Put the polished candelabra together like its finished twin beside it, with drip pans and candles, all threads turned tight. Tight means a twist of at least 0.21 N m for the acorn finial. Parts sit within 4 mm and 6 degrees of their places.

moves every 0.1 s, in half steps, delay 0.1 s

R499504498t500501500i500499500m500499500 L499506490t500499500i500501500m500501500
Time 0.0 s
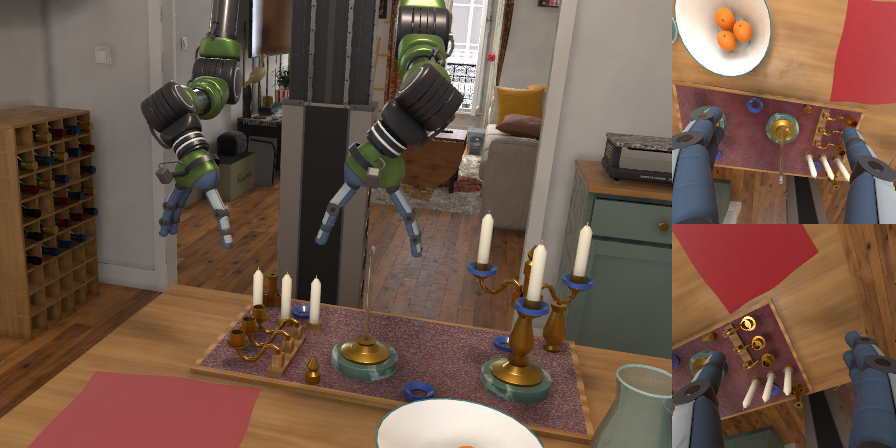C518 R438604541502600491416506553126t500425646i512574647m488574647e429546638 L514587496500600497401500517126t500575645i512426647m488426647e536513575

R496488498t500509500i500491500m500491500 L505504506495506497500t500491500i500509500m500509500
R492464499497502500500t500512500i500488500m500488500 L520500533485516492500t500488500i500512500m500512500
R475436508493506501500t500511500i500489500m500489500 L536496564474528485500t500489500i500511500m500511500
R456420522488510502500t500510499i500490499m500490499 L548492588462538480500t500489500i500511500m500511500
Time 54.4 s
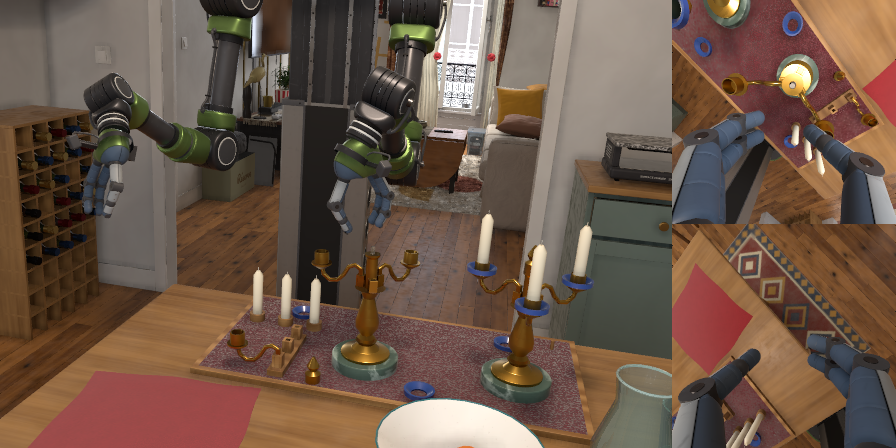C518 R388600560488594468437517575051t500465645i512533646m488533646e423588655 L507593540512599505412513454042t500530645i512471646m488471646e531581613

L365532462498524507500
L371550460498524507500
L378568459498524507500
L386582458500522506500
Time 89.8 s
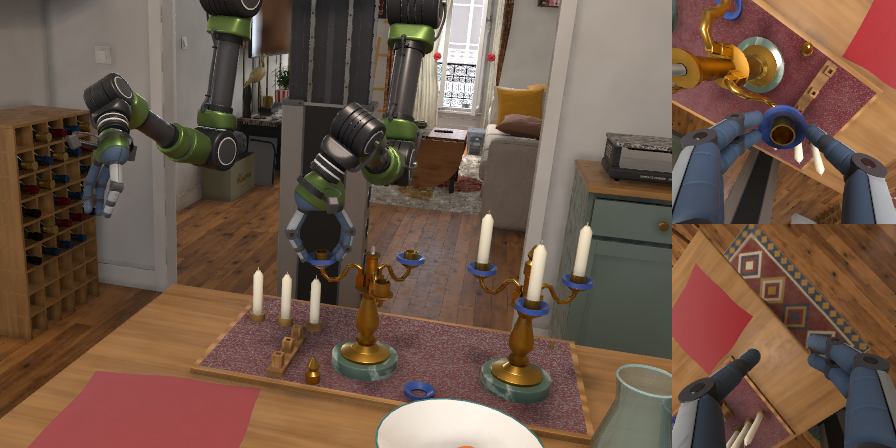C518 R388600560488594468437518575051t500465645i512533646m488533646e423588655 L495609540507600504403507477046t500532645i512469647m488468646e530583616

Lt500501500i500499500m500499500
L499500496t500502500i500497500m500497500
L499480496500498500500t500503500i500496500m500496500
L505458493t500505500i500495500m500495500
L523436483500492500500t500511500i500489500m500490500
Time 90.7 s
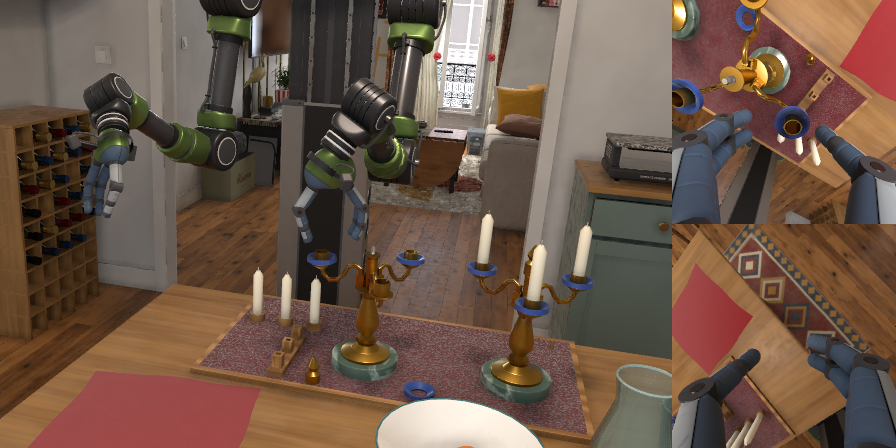C518 R387600560488594468437518575051t500465645i512533646m488533646e423588655 L502595535506600504405507470071t500545645i512456647m488456647e532580609

L614472424498474501500
L613500420497470500500
L612524418497468500500
L604546422497468500500
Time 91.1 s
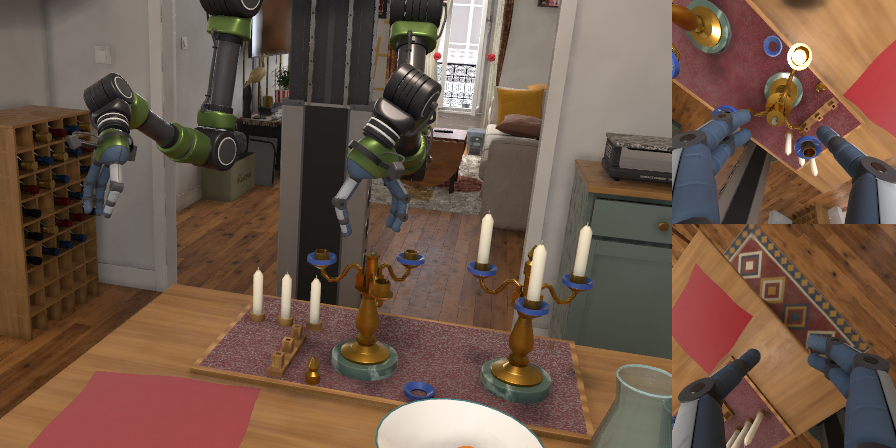C518 R388600560488594468437518575051t500465645i512533646m488533646e423588655 L520591523505600504411506455072t500545645i512456647m488456647e538576601

L597560426497468500500
L582574436497468500500
L567584446497468500500
L550592460498470501500
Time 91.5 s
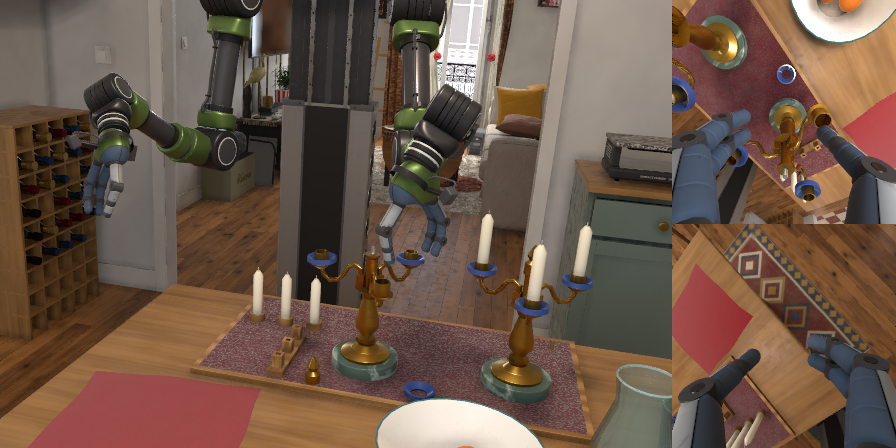C518 R388600560488594468437518575051t500465645i512533646m488533646e423588655 L535600512503600504420505440072t500545645i512456647m488456647e543574598

L535594470498472501500
L521594482498474501500
L511594488497476500500
L505594493499476498500
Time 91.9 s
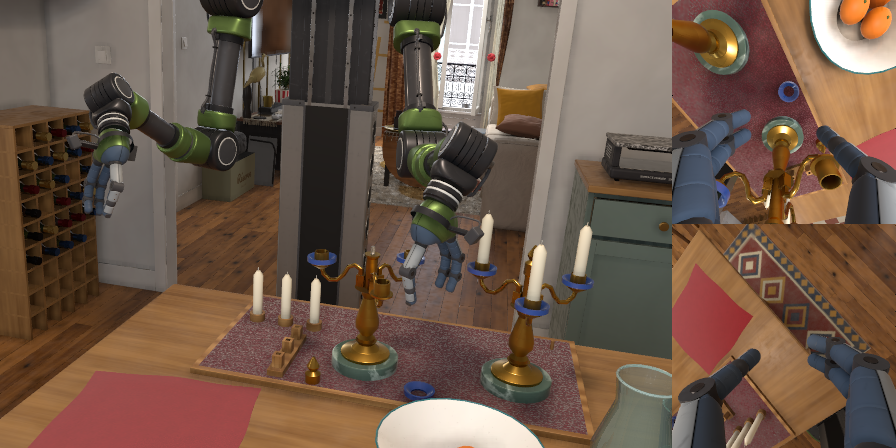C518 R388600560488594468437517575051t500465645i512533646m488533646e423588655 L541615507502600504431504428072t500545645i512456647m488456647e544575600

L502592496499478498500
L499592496500478500500
L500592497498480501500
L500592497498482501500
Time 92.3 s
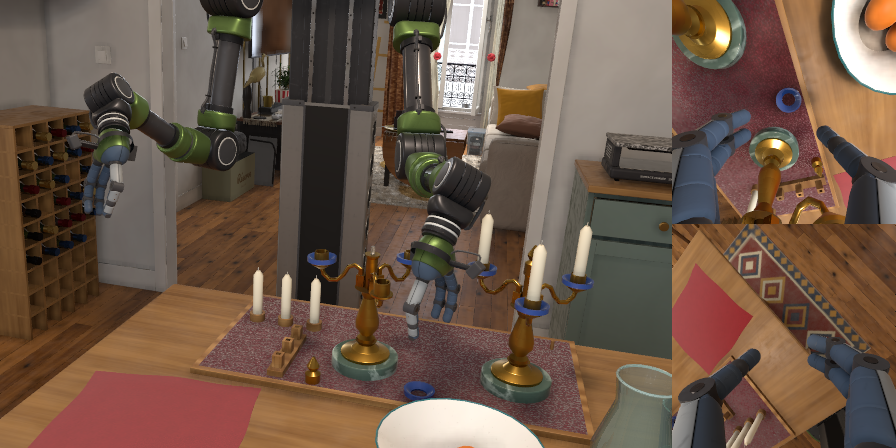C518 R388600560488594468437517575051t500465645i512533646m488533646e423588655 L542629507502600504441504420072t500545645i512456647m488456647e544577602

L500590497497482500500
L499584496499486498500
L499574496499488498500
L500552497
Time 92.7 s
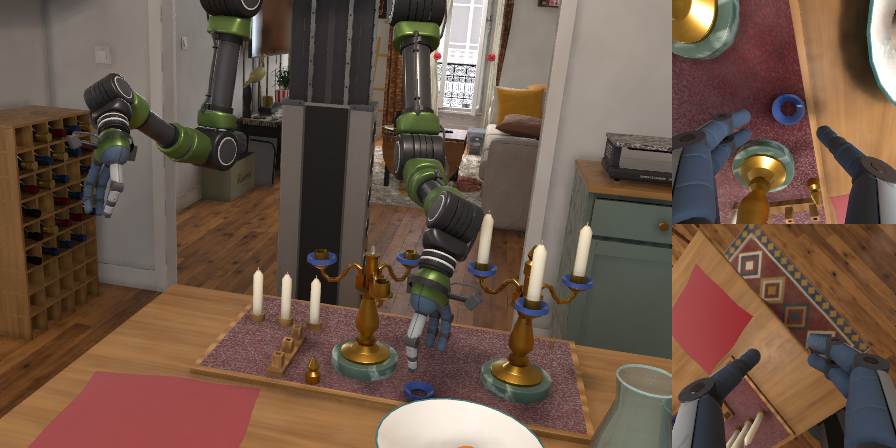C518 R388600560488594468437517575051t500465645i512533646m488533646e423588655 L541643507501600503449503414072t500545645i512456647m488456647e543577603

L500530497
hold
hold
hold
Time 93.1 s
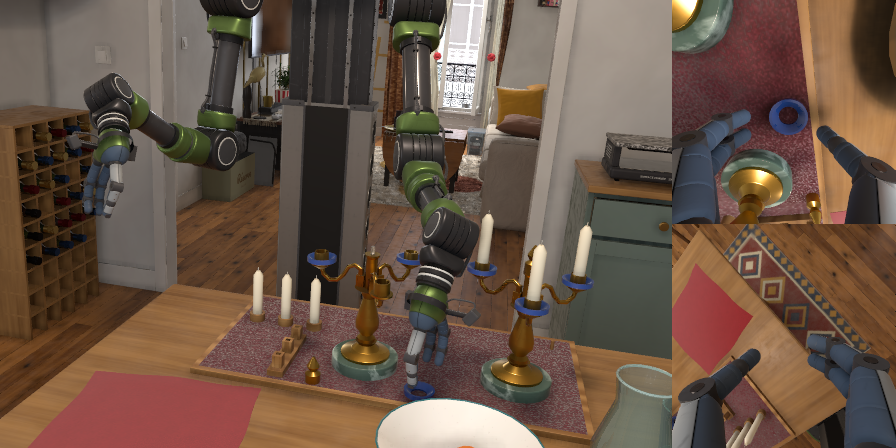C518 R388600560488594468437517575051t500465645i512533646m488533646e423588655 L542647507501600503451503413072t500545645i512456647m488456647e543577603

hold
hold
hold
L499506493
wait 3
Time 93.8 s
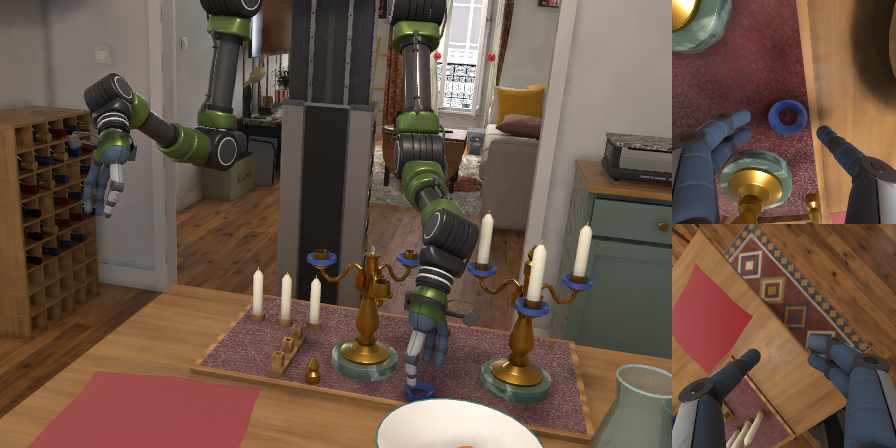C518 R388600560488594468437517575051t500465645i512533646m488533646e423588655 L541648507501600503451503413072t500545645i512456647m488456647e543577602

hold
L498522491t500495500i500505500m500505500
L494538487
L494550487t500495500i500505500m500505500
L497552490t500497500i500502500m500502500
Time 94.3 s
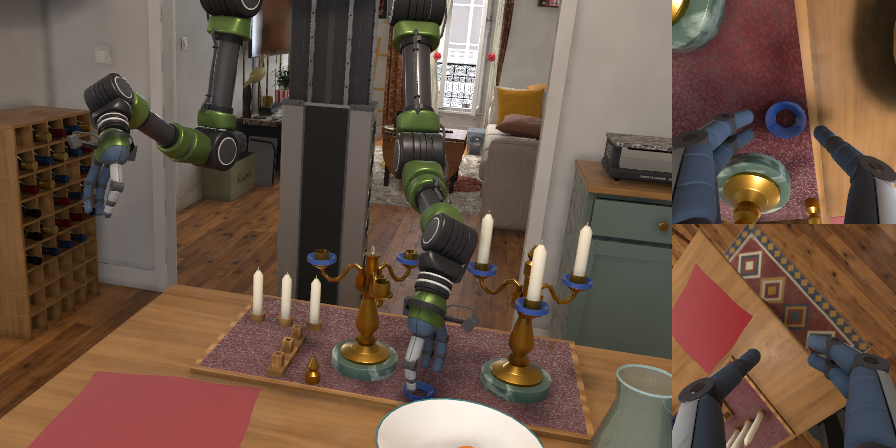C518 R388600560488594468437518575051t500465645i512533646m488533646e423588655 L541652506502600503451503413063t500541645i512460647m488460647e543575600

L498538491t500493500i500505500m500505500
Lt500499500i500501500m500501500
L499512496t500501500
hold
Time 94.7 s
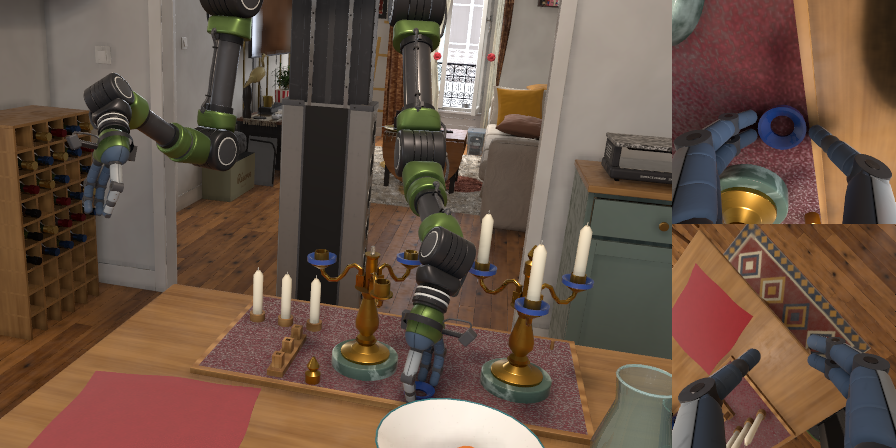C518 R388600560488594468437517575051t500465645i512533646m488533646e423588655 L541656506501600503451503413059t500538645i512462647m488462647e543574598

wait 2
Lt500495500i500505500m500505500
hold
Lt500495500i500505500m500505500
Lt500495500i500505500m500505500
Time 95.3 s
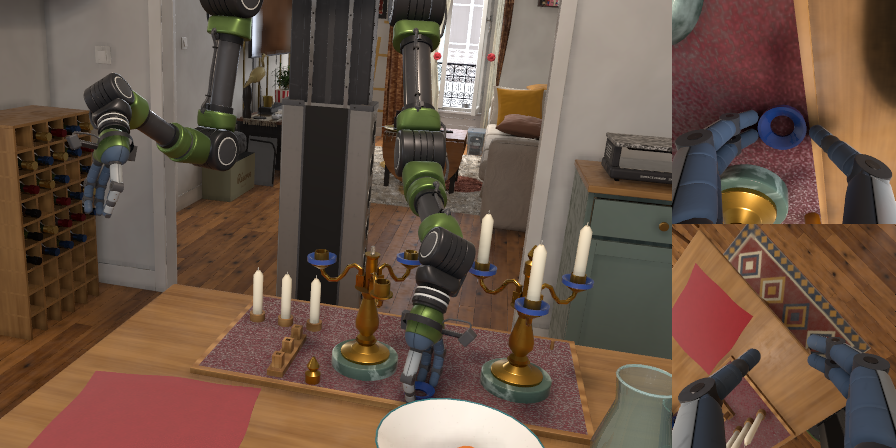C518 R388600560488594468437517575051t500465645i512533646m488533646e423588655 L541656506501600503451503413052t500535645i512465647m488466647e543574598

Lt500495500i500505500m500505500
Lt500500501i500505500m500501500
Lt500498500i500502500m500502500
Lt500493498i500504499m500505499
Lt500488497i500506498m500508498
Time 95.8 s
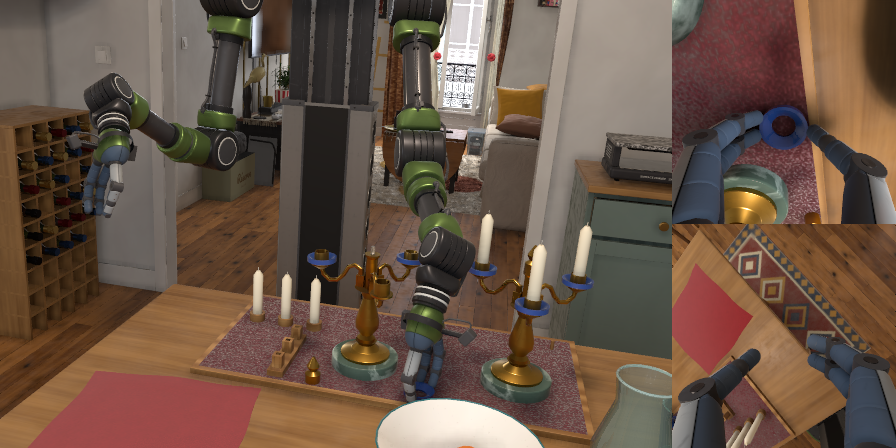C518 R388600560488594468437517575051t500465645i512533646m488533646e423588655 L541656506501600503451503413047t500533646i512469647m488468647e543574598

Lt500488497i500508498m500509498
L500494494i500509498m500510498
L500472494500502500500t500489498
L500450494500506500500
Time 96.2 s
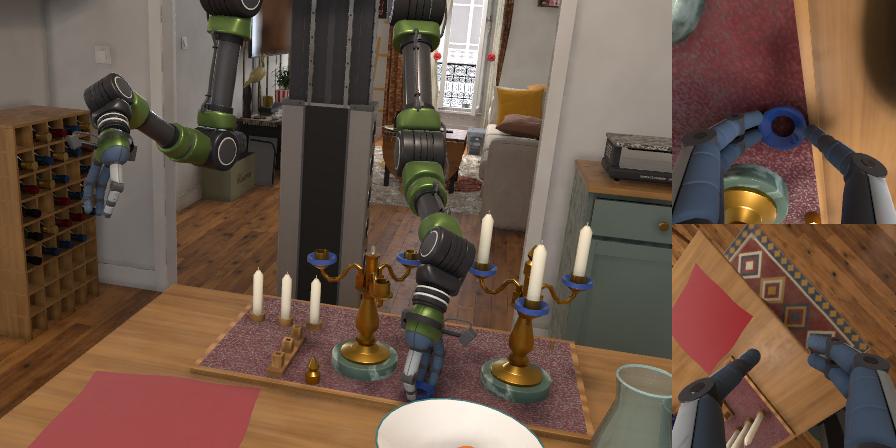C518 R388600560488594468437517575051t500465645i512533646m488533646e423588655 L541654505501600503450503413046t500531645i512469646m488468647e543575599

L500434497498510501500
L500426497498512501500
L500424497498514501500
L500424497498516501500
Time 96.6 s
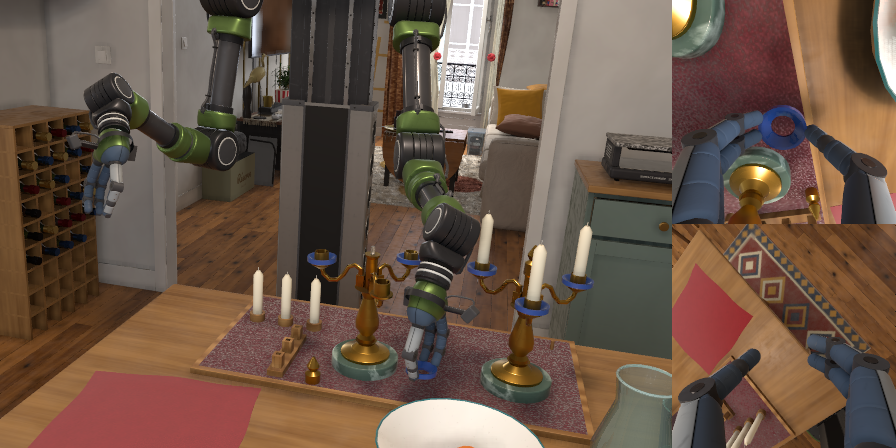C518 R388600560488594468437517575051t500465645i512533646m488533646e423588655 L541642506501600501445502416045t500531645i512469646m488468647e543576602

L502424496498516501500
L500424494500516500500
L500424494500516500500
L499424496500516500500
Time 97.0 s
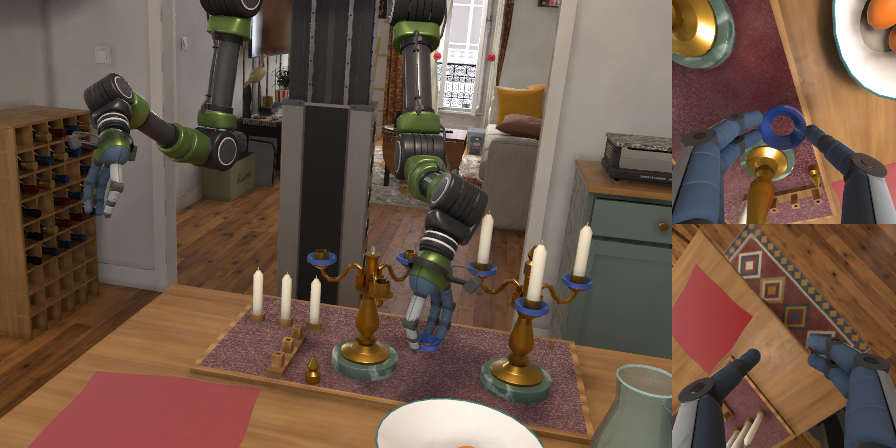C518 R388600560488594468437517575051t500465645i512533646m488533646e423588655 L541629505501600500438501422045t500531645i512469646m488468647e544576602

L500424497500516500500
L500422497500514500500
L497422497500514500500
L487420498503514500500
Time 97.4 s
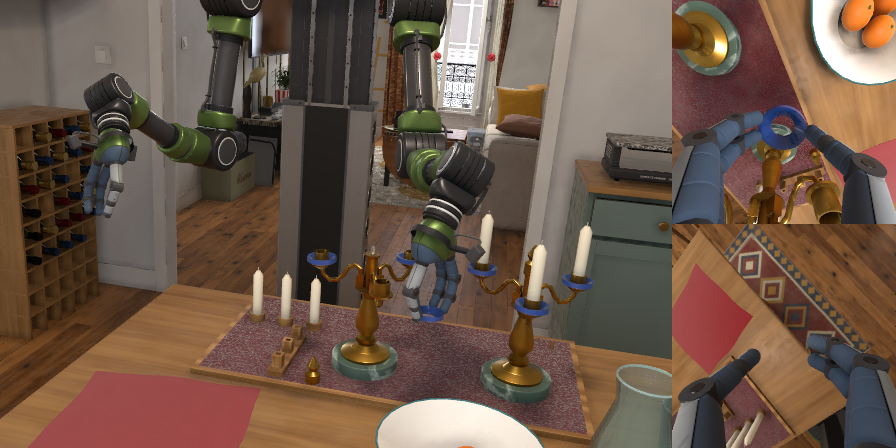C518 R388600560488594468437517575051t500465645i512533646m488533646e423588655 L541617506501600500432500427045t500531645i512469646m488468647e544576601

L472416501504514499500
L446418504506512500500
L417426510507510499500
L398444516507508499500
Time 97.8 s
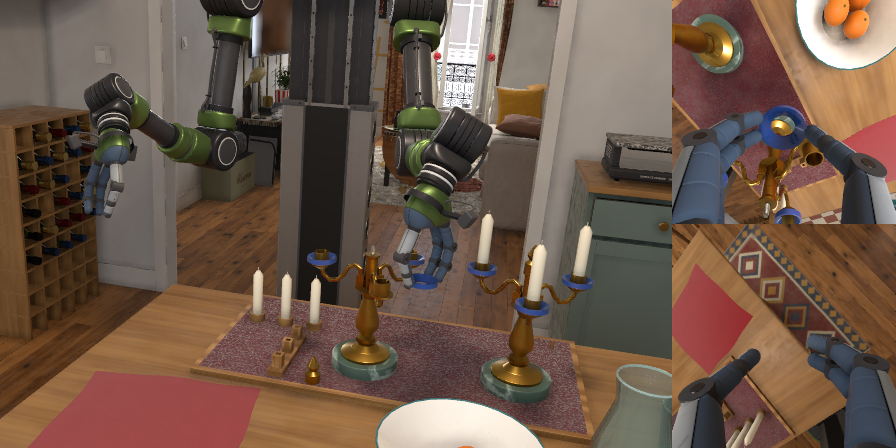C518 R388600560488594468437517575051t500465645i512533646m488533646e423588655 L533601507501600502426502433045t500531645i512469646m488468647e542573596

L390470522507508499500
L407500521506506500500
L439526515
L468536506503502500500
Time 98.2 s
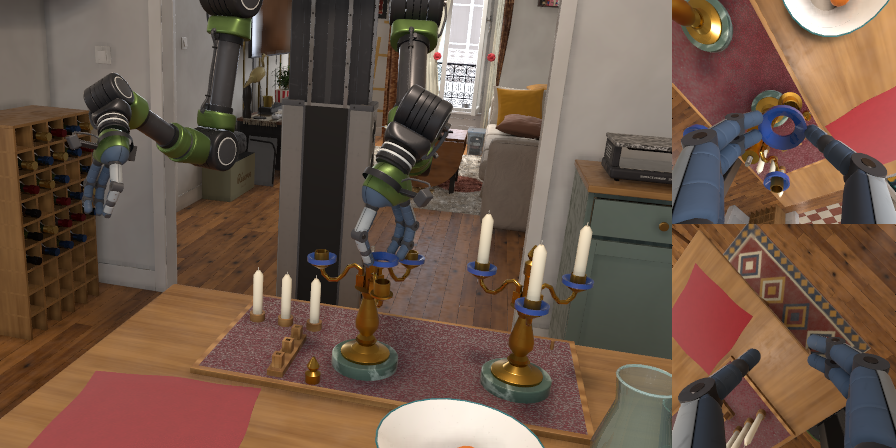C518 R387600560488594468437518575051t500465645i512533646m488533646e423588655 L518598511502600505424504435045t500531645i512469646m488468647e536573597

L487530500
L497516497
hold
hold
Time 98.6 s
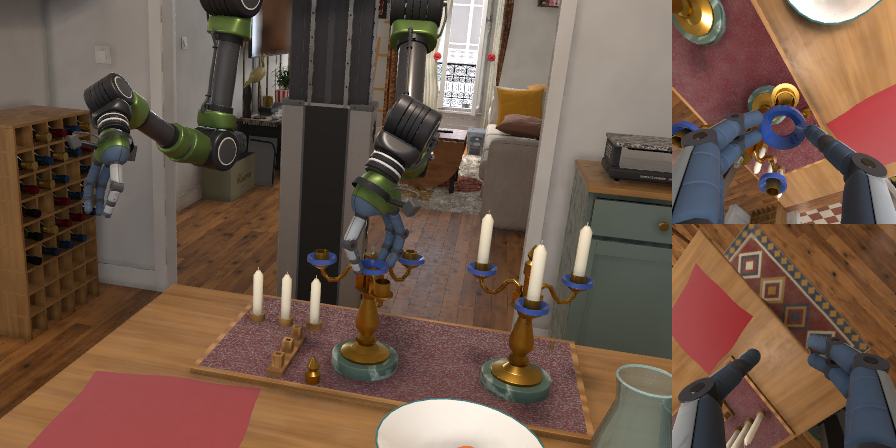C518 R388600560488594468437517575051t500465645i512533646m488533646e423588655 L517602511502600506424505436045t500531645i512469646m488468647e536574598

hold
L511506482503500500500
L519510470506500498500
L524514464
L521516469505500496500
